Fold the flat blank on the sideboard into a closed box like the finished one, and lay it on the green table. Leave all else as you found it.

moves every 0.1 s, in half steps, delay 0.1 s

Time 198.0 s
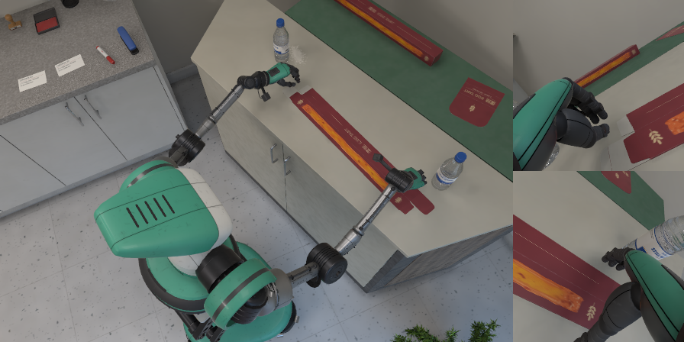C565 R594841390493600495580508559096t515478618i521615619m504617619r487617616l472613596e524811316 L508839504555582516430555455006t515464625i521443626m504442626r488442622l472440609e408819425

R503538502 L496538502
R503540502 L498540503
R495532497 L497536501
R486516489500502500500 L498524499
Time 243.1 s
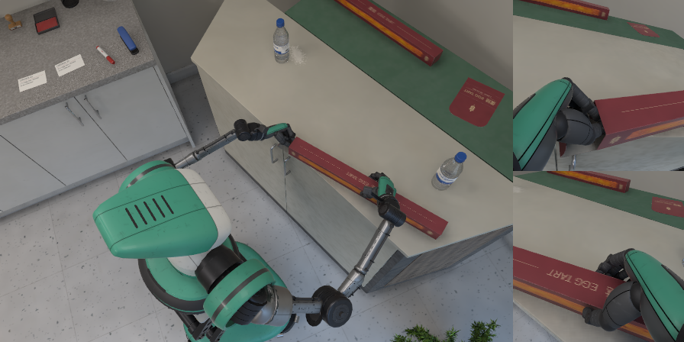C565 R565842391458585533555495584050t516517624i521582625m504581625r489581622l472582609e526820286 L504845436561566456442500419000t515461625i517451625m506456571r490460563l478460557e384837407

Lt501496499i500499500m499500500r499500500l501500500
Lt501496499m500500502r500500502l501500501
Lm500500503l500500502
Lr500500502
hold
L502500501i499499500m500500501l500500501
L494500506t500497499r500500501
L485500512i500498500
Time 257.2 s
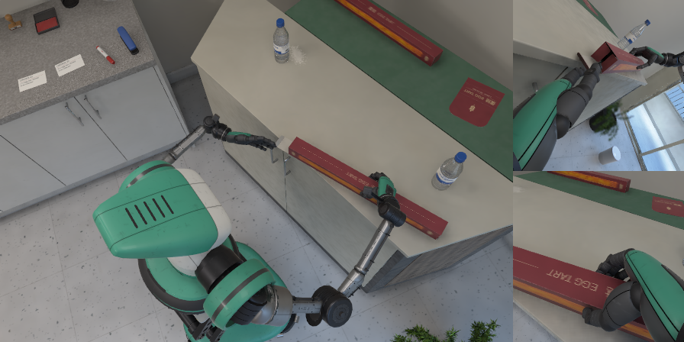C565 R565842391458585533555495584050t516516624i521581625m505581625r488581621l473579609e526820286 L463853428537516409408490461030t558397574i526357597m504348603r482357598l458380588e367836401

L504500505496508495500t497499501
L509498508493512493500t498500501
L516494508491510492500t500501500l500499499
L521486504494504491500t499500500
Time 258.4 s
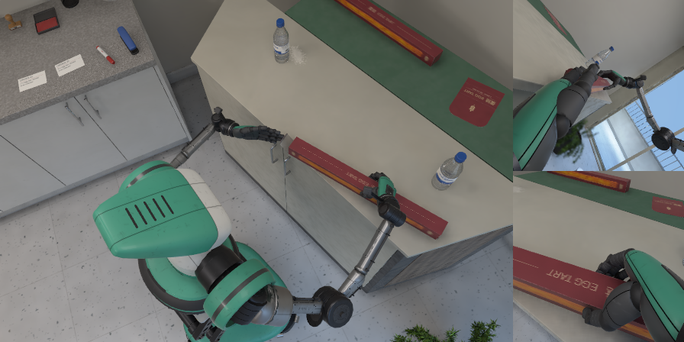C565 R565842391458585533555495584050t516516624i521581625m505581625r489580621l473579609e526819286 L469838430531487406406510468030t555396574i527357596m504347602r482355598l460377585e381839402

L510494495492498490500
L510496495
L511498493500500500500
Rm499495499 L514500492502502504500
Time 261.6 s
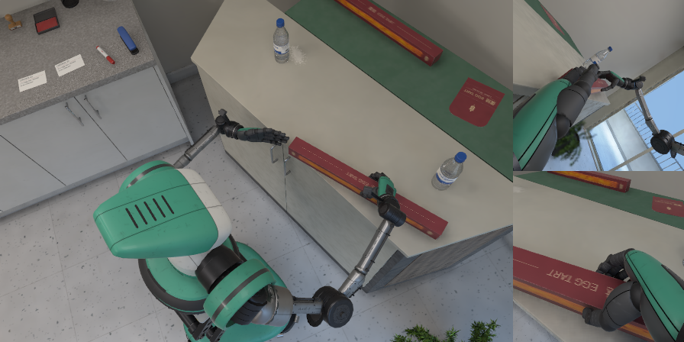C565 R565842391458585532554495584050t515516624i521581625m504581625r488580621l473579609e526819286 L472836427532490406406507467030t555396574i527357596m504346602r483355598l460377585e379839401

R497478498500500500500 L460450501509492512500
R492464490501502498500t499517497i500491499m501496499 L458436500513488517500
R484456476501506498500 L462430500513484520500e422466504
R471460456500512500500 L469430500515482521500e428460507
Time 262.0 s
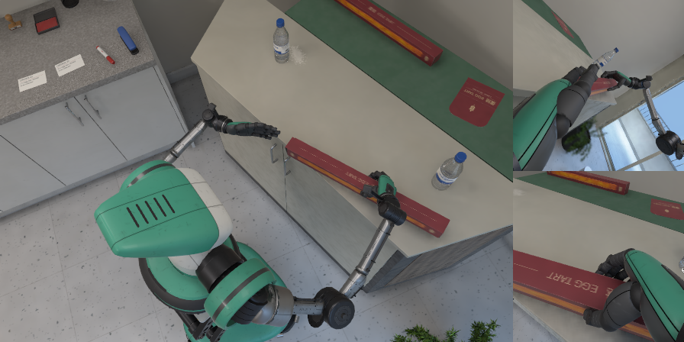C565 R564836389459585533556495583050t514515624i521580625m504580625r488580621l473580609e527818282 L465825427541502409409499459030t555396574i527357596m504346602r483355598l460377585e365835401

R459466441500518500500t502518498i499492500r500499500l500499500 L476434497514484518500e438460509
R460476447500516500500 L483448497512488515500
R468486461500510500500 L489466498508492510500
R484494481 L496484502
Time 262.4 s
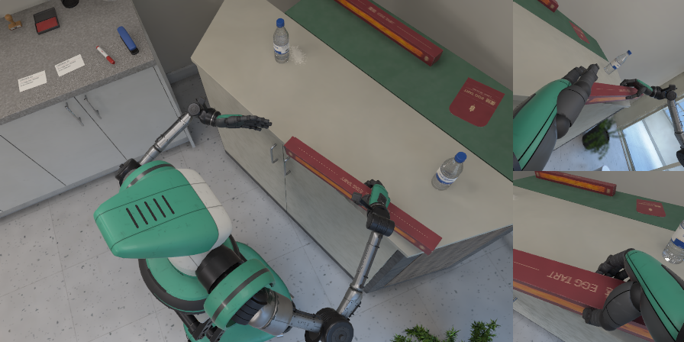C565 R557831379463585537564494576050t515516625i520581626m504581625r488581621l473580609e525818270 L461815427548515414413493450030t555396574i527357596m504346602r483355598l460377585e356829402

L499496502499498502500
R502500501499500502500
R500500500
hold
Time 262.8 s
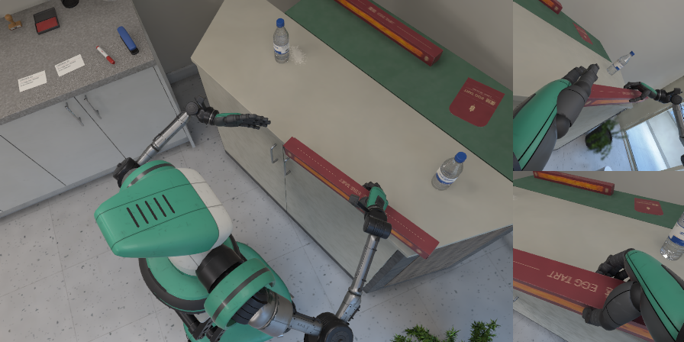C565 R556831378463585537565495576050t515516625i520581626m504581625r488581621l473580609e524818267 L461814427549516415414492449030t555396574i527357596m504346602r483355598l460377585e354827403

hold
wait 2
L498500499
hold
hold
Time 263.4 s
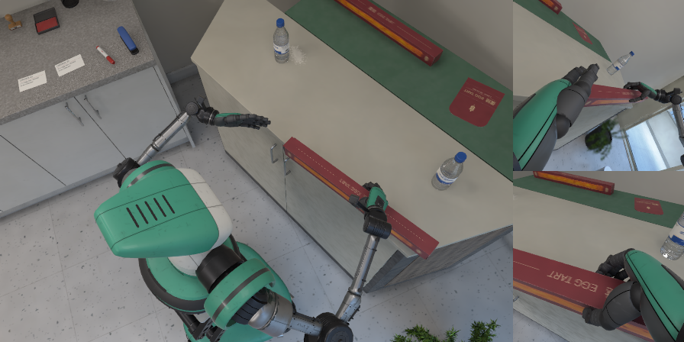C565 R556831378463585537565495576050t515516625i520581626m504581625r488581621l473580609e524818267 L461814427549516415414492449030t555396574i527357596m504346602r483355598l460377585e354827402

hold
hold
B502500505
B505499515
B510499527
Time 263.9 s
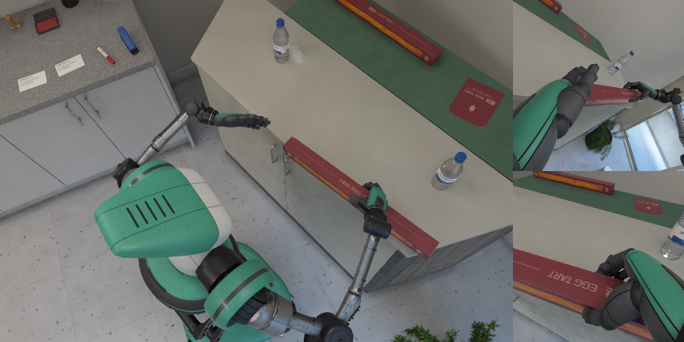C565 R555831379463585537564495576050t515516625i520581626m504581625r488581621l473580609e526818269 L460814427550516415415493448030t555396574i527357596m504346602r483355598l460377585e353827402

B514498537
B518498547
B520497557
B524498565
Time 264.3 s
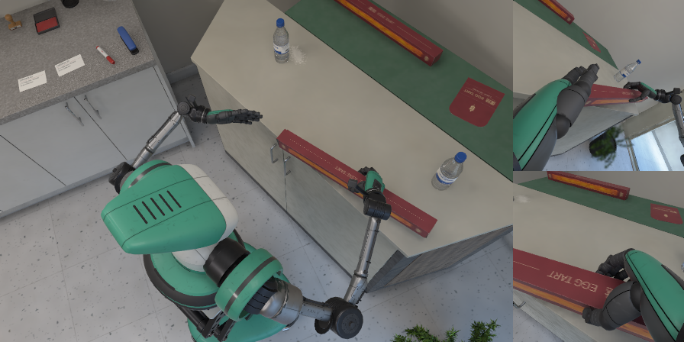C565 R553831394459585533557495582050t515516625i520581626m504581625r488581621l473580609e534818281 L454814433558516420420492440030t555396574i527357596m504346602r483355598l460377585e351827398

B526497572
B528497577
Rt501517497i501490499m500496500r499498500l499498500 B529497581
B531498583
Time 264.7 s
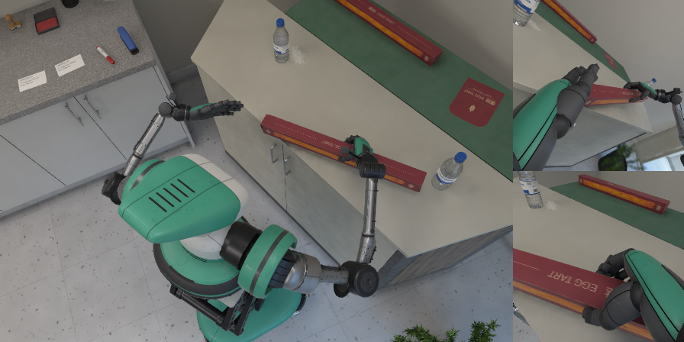C565 R543831429453585523537495593050t515516625i520581626m504581625r488581621l473579609e551818319 L437814445575516435436492424030t555396574i527357596m504346602r483355598l460377585e344827385

B531498584
B530497583
B529497581
B528497576
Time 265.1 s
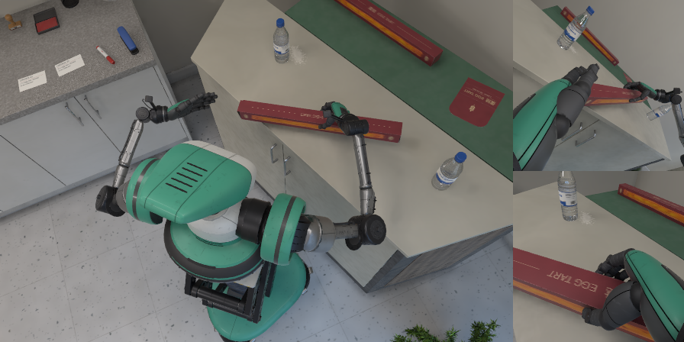C565 R524831462448585511514495599050t516516625i521581626m504581625r487580621l472579609e558818357 L417814452588516455456492411030t555396574i527357596m504346602r483355598l460377585e341827372

B526498570
B523498563
B520498554
B516498545
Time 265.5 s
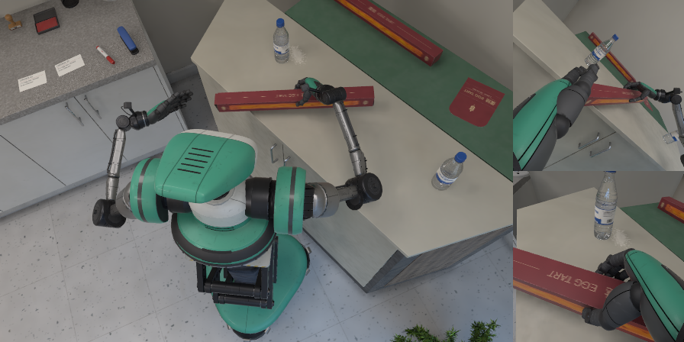C565 R505831483447585502496495600050t516516625i521581626m504581625r487580621l472579609e557818380 L402814455594516471472492404030t555396574i527357596m504346602r483355598l460377585e340827364

B512498534
B508498523
B504499512
hold
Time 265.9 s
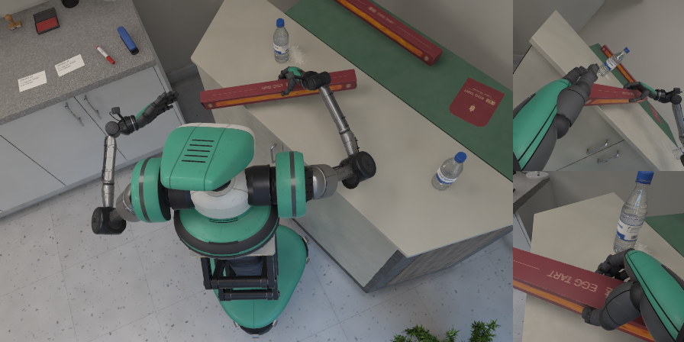C565 R492831494447585496486495599050t516516625i521581626m504581625r487580621l472579609e555818397 L393814455597516481482492402030t555396574i527357596m504346602r483355598l460377585e341827358

hold
hold
hold
hold
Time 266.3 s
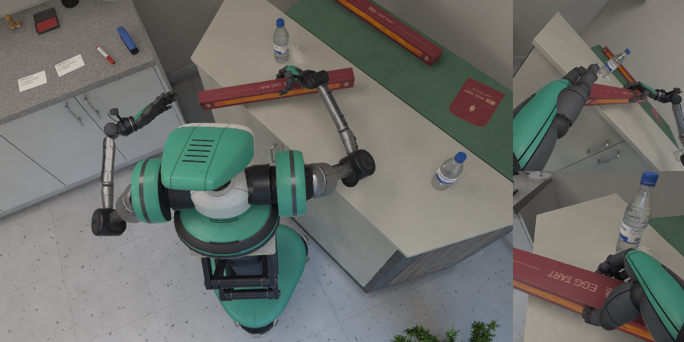C565 R491831494447585496485495599050t516516625i521581626m504581625r487580621l472579609e555818398 L392814454597516482483492402030t555396574i527357596m504346602r483355598l460377585e341827358

Rt500517497i499491499m500496499r501498500l501499500 L501508506499506497500
L501518510501514494500
L504530517502522489500
L505538522501526487500
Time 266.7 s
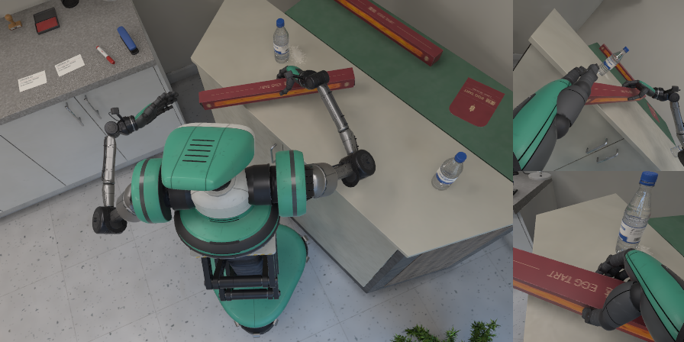C565 R491831494447585496485495599050t516516625i521581626m504581625r488580621l473579609e555818398 L392816456596513475476494403030t555396574i527357596m504346602r483355598l460377585e342829363

L506540525500530486500
L506540525501530487500
L512542522501524487500
L521544515500518488500
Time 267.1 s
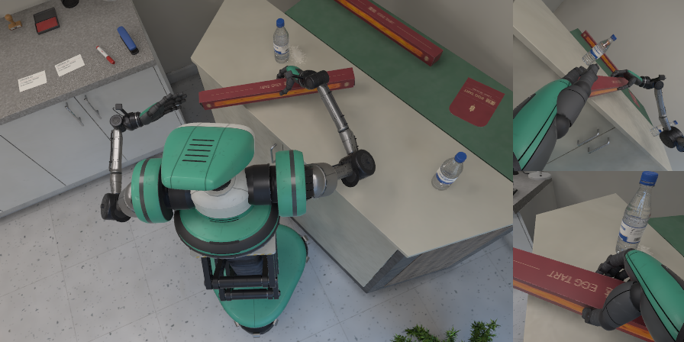C565 R491831494447585496485495599050t516516625i521581626m504581625r488580621l473579609e555818398 L393823459591504458458497409030t555396574i527356596m504346602r483355598l460377585e346831374

L528540508501510491500
L531534503503502492500
L529522502
L522510502
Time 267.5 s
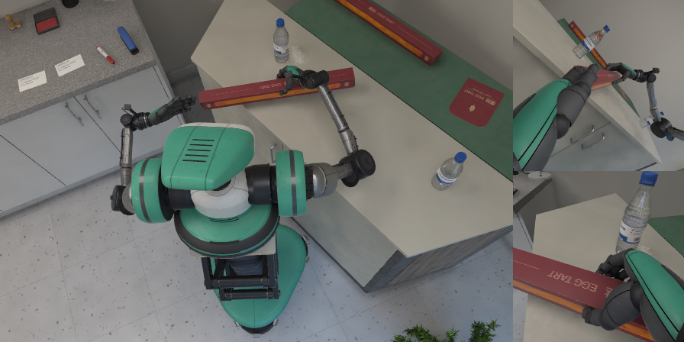C565 R491831494447585496485495599050t516516625i521581626m504581625r488580621l473579609e555818398 L399832461587497450450502413030t555396574i527356596m504346602r483355598l460377585e353835381

L515502502500500500500
L509502501
L504500500
hold
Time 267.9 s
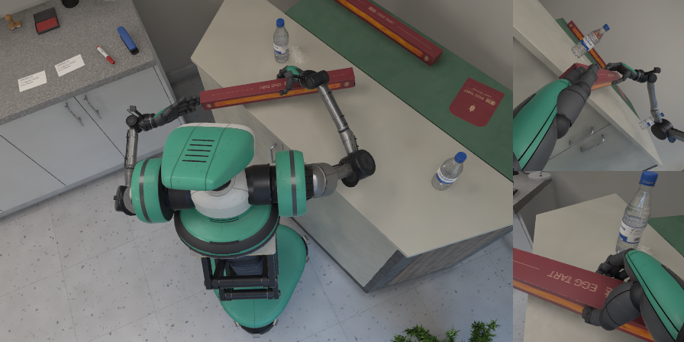C565 R491831494447585496485495599050t516516625i521581626m504581625r488580621l473579609e555818398 L402833462587497450450502413030t555396574i527356596m504346602r483355598l460377585e354836381

L494498499
L483496497
Rt499517497l499499501 L469492497499500502500
L460488496
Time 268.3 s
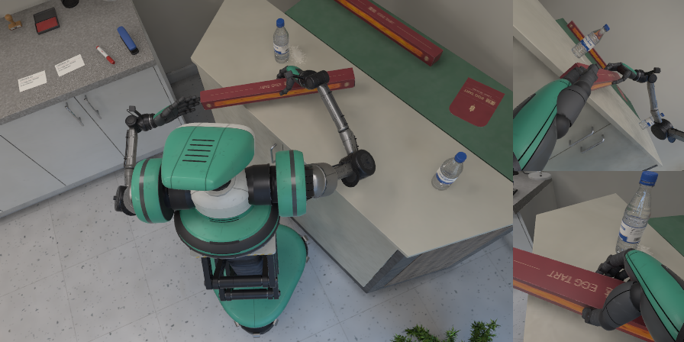C565 R491831494447585496485495599050t516516625i521581626m504581625r488580621l473579609e555818398 L400832461587497450450502413030t555396574i527356596m504346602r483355598l460377585e352835381

L472490496501500503500
L489496498
Rl501500500
hold
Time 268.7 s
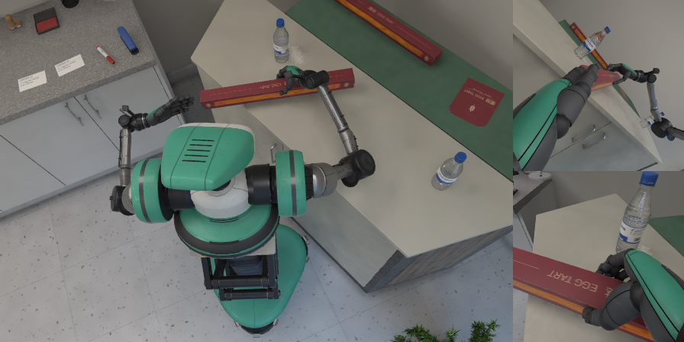C565 R491831494447585496485495599050t515516625i521581626m504581625r488580621l472579609e555818398 L395831461587498450450501413030t555396574i527356596m504346602r483355598l460377585e351834381

R503498499
R515498498500504500500
R534498495500508500500
R565498491500514500500t500517497l499500500
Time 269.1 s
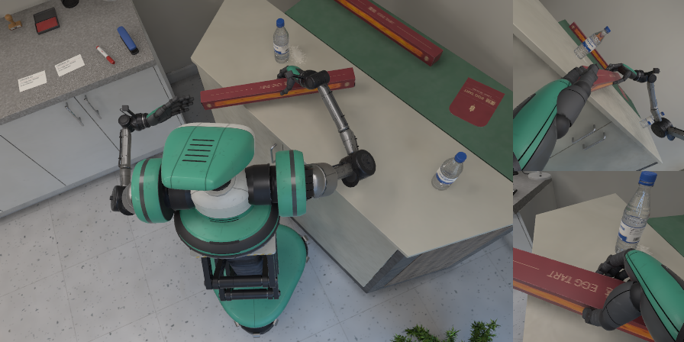C565 R493831494447585497487495599050t515516625i521581626m504581625r488580621l473580609e556817396 L395831461587498450450501413030t555396574i527356596m504346602r483355598l460377585e351834381

R590498488502520501500 L502498501
R606498485502524501500 L502492508496500500500
R610498486499524502500 L503486518492500497500
R610498486499524502500 L504476535486502496500
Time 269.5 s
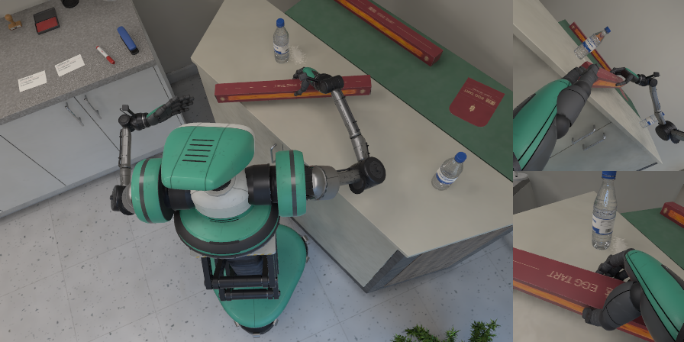C565 R509831492447585504499494600050t515516625i521581626m504581625r488580621l472580609e563814388 L395830462587498450450500413030t555396574i527356596m504346602r483355598l460377585e351834381

R610498486500524500500 L506468551481502493500
R612498487500524500500 L509460562476502492500
R612498487500526500500 L510458563475500491500
R613498485502526501500 L510456563475500491500
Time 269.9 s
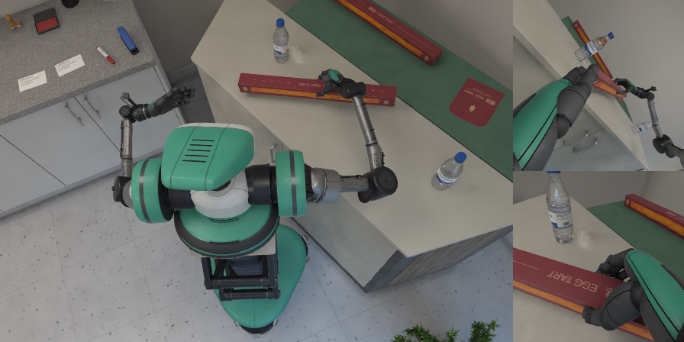C565 R535831489448584515519495598050t515516625i521581626m504581625r488580621l472580609e569808374 L397823473585486450448489415030t555396574i527356596m504346602r483355598l460377585e353830394

R611498484500526500500 L509456562475500491500
R610500486499524502500 L509456562475500491500
R610500490499524502500 L509458562474500493500
R602502507500526500500e504492498 L509458562476502492500
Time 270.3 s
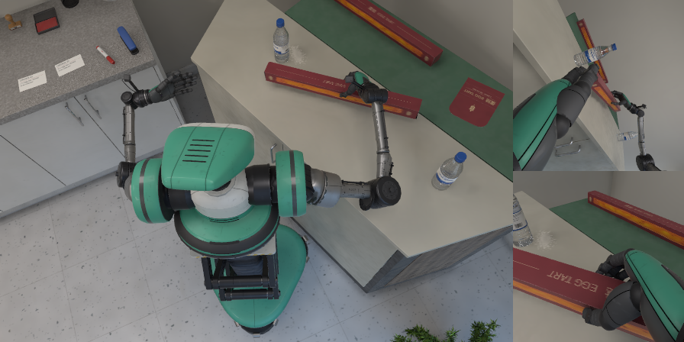C565 R558830487450583524537495593050t515516625i521581626m504581625r488580621l472580609e569809369 L399813486584472453447477418030t555396574i527356596m504346602r483355598l460377585e357825406

R589502527500528500500 L507462556478502493500
R573504557500528500500 L507470542483500494500
R562508578500528500500 L504482528488498497500
R557508590501530498500e486498588 L500490514
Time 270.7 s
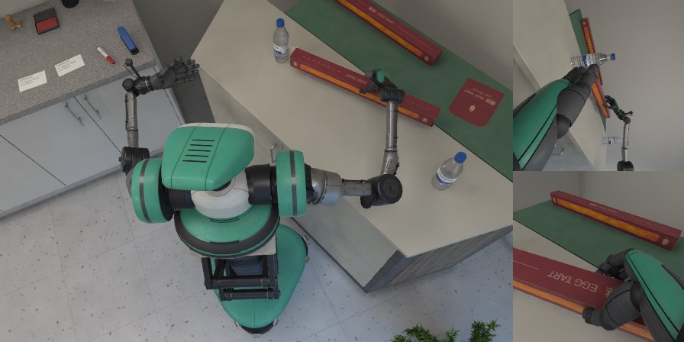C565 R576832495455583533553495584050t515516625i521581626m504581625r488580621l472580609e570804377 L401806496582462457445468423030t555396574i527356596m504346602r483355598l460377585e361819414

R555510593501530498500 L500496504498500499500
R550516590500526500500
R545520582500522500500
R537528565501516498500i500490499m500496500r499499500l501499500
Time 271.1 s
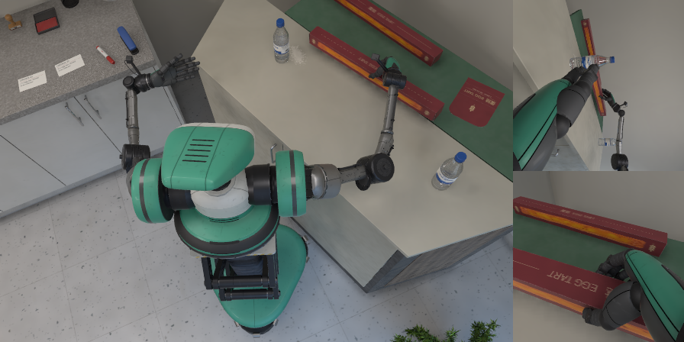C565 R588834513461583541568496573050t515516625i521581626m504581625r488580621l472580609e563806397 L401805497582461458445467423030t555396574i527356596m504346602r483355598l460377585e361818415

R530532547501510498500
R521530527
R509524515
R503516507
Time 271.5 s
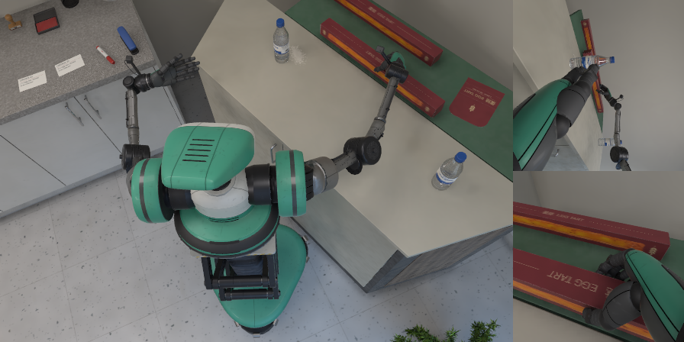C565 R594840522464583543572496569050t515516625i521581626m504581625r487581621l473580609e557805407 L401805497582461458445467423030t555396574i527356596m504346602r483355598l460377585e361818415

R499510502t500513498i500493499m500497499
R500504500t500504500i500498500m500499500r500499500l500499500
Rt500499500i500501500m500501500r500501500l500501500
Rt500499500i500501500m500501500r500502500l500502500
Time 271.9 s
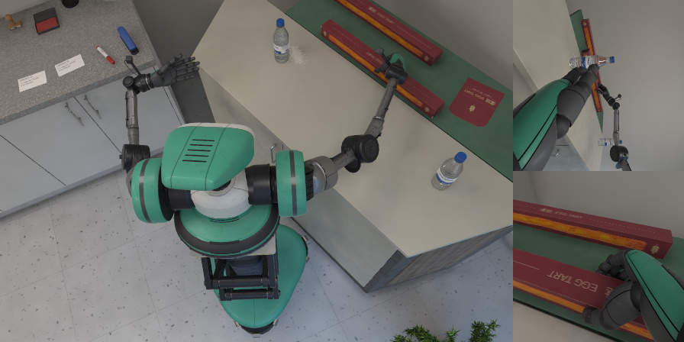C565 R594842523465583543572495569053t515515625i521583626m504582625r487581621l472580609e557805408 L401805497582461458445467423030t555396574i527356596m504346602r483355598l460377585e361818415

Rt500498500i500502500m500502500r500503500
Rt500498500i500502500m500503500r500503500l500503500
Rt500494500i500504500m500504500r500504500l500503500
Ri500502500m500502500r500502500l501503500
Ri500500499l500503500
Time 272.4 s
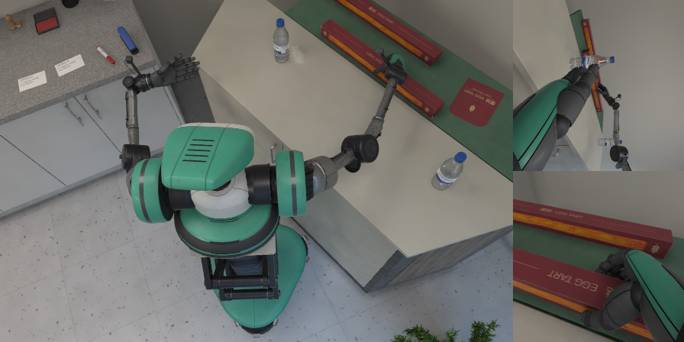C565 R594842523465583543572495569061t515510625i521586626m503586625r487586621l473585609e557805408 L401805497582461458445467423030t555396574i527356596m504346602r483355598l460377585e361818415

Ri500499500m500499500l500503500
Ri500499500
Rt500500499
hold
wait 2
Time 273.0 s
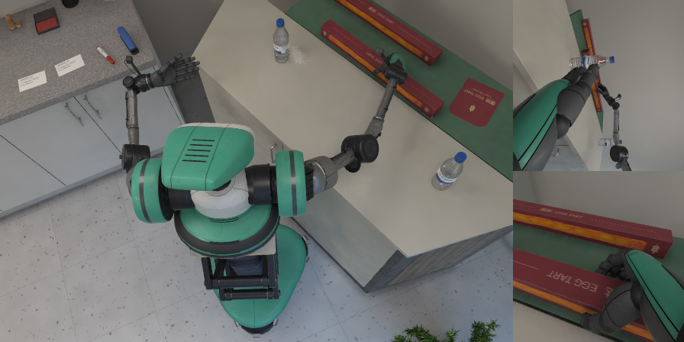C565 R594842523465583543572495569062t515508624i521585625m503585625r487586621l473588609e557805408 L401805497582461458445467423030t555396574i527356596m504346602r483355598l460377585e361818415

R497498501
hold
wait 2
R502490497
R506476494
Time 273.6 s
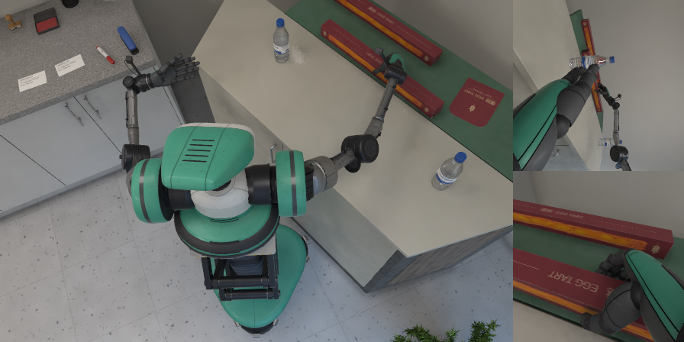C565 R594842523465583543572495569062t515508624i521585625m503585625r487586621l473588609e557805408 L401805497582461458445467423030t555396574i527356596m504346602r483355598l460377585e361818415

R513460487501502498500
R520450475502502497500t500504500i500497500m501497500r500497500l500497500
R536456454504506490500t500509500i500492500m500491500r500491500l500492500
R550466435504510486500t500513500i500488500m500488500r500488500l500489500
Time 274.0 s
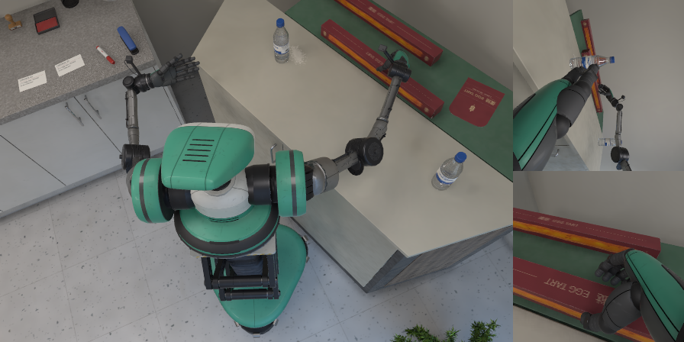C565 R597834519467583544573493568058t516510624i521583625m504583625r487584621l473585609e560804404 L401805497582461458445467423030t555396574i527356596m504346602r483355598l460377585e361818415

R562482419506512483500t499511500i500488500m500488500r500488500l500489500
R568490410508514479500t499510500i500488500m500488500r500488500l500489500
R565494411508514476500t500509500i500488500m500487500r500488500l500489500e537482398
R561494413507512478500t500509500i500489500m500492500r500490500l500489500e520496411
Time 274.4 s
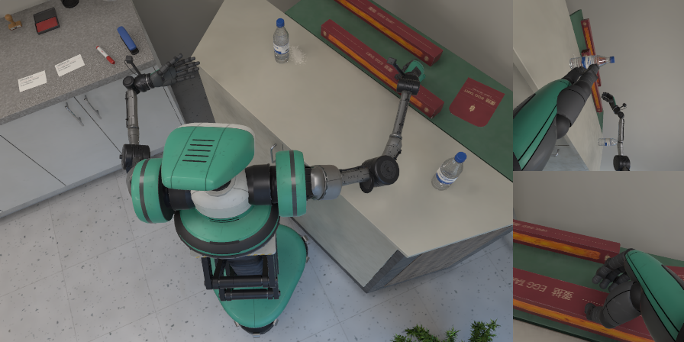C565 R610831502483584551578480560028t515524624i521567626m504567626r487568622l473571609e569803386 L401805497582461458445467423030t555396574i527356596m504346602r483355598l460377585e361818415

R565498411508514479500t500509501i500494500m500494500r500495500l500495500e503520419
R571500405508516479500t500501499i500498499m500498499r500497500l500496500 L499500502
R576504401507516478500t500499500i500499500m500499500r500499500l500499500
R579508399504514482500t500501500m500499500l500499500
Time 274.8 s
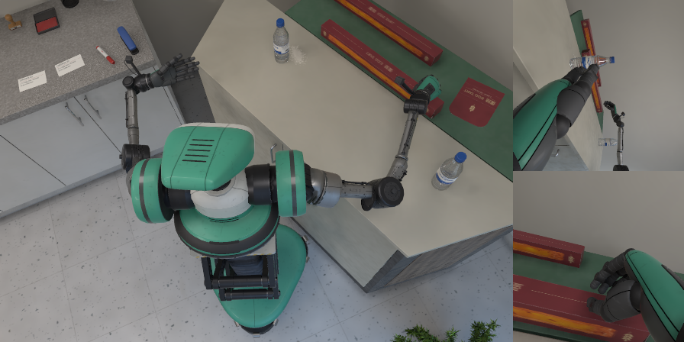C565 R626830482504582557579463549014t515531624i521559625m504560625r487560622l473562609e570807365 L401805497582461458445467423030t555396574i527356596m504346602r483355598l460377585e361818415

R578516405503510488500t501509498i500496499m500498499
R574526414501506494500t500501500i500499500m500499500e497496456
R559540435t500501500e502490471
R539552456t500504499i500498499m500499500e501494484
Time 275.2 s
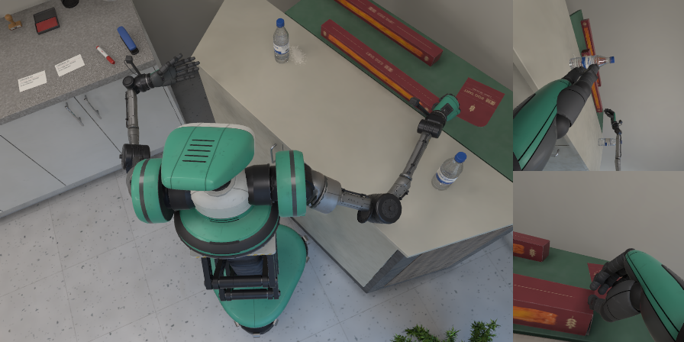C565 R641835464511581558578457545009t515534624i521558625m504559625r487560622l473562609e568808356 L401805497582461458445467423030t555396574i527356596m504346602r483355598l460377585e361818415

R521552478t500500501i500501500m500501500
R509542489t500499501m500501500
R502524497m500501500
hold
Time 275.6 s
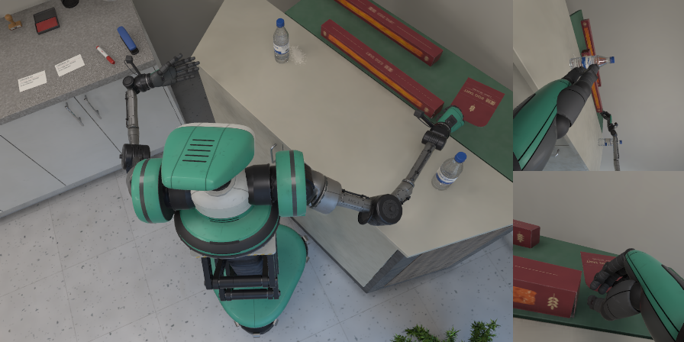C565 R644844461511581558579457545009t515535625i521559625m504559625r487560622l473562609e568809355 L401805498582461458445467423030t555396574i527356596m504346602r483355598l460377585e361818415

hold
R498508503
R497516508
R496520510
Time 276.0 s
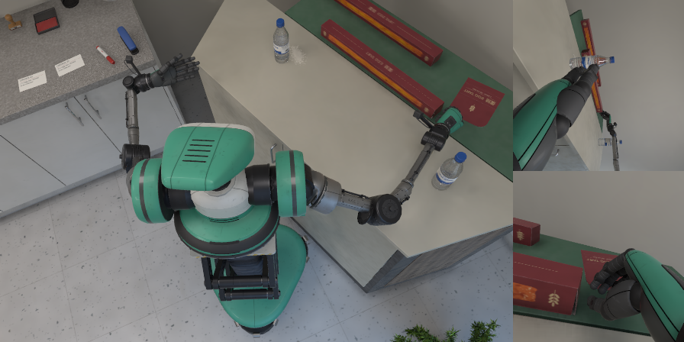C565 R643845462511581558579457545009t515535625i521559625m504559625r487560622l473562609e568809356 L401805497582461458445467423030t555396574i527356596m504346602r483355598l460377585e361818415

R494516510500502500500
R491510511
R491502511
R492498509
